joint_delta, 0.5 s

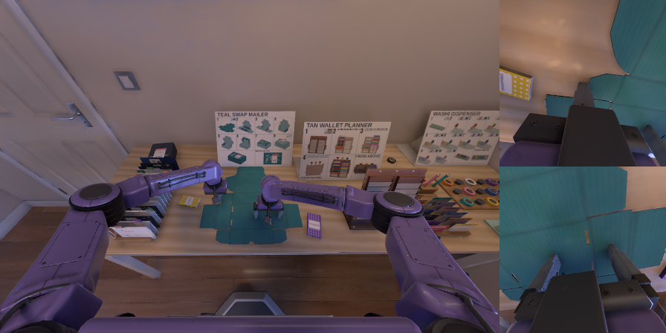R joints 71 29 82 92 -82 -88 92, 470 -79 15, 0 0 -100, 1 -100 0, 94. L joints 78 29 75 76 -74 -80 72, 552 151 12, 1 1 -100, 1 -100 -1, 0. Torso joints 798. Base. Head 0 48. Camera 125 1 713, 67 0 -74, 0 -100 0

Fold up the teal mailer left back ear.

R494497498490494507493501 L510501514510519484511500 T498 B500500500 E500500
